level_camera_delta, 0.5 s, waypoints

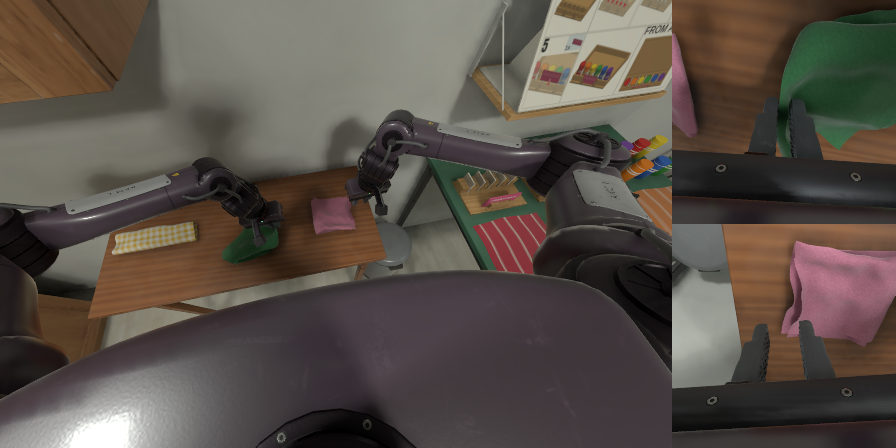R 75 587 378, -11 98 17, -95 -5 -32, 25. L -194 634 318, 12 98 18, -97 15 -18, 10. Base. Head -12 63. Camera 1457, 0 89 45, 100 0 0

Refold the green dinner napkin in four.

R502498492498492499500 L530524508502500498498 B500500500 E501499
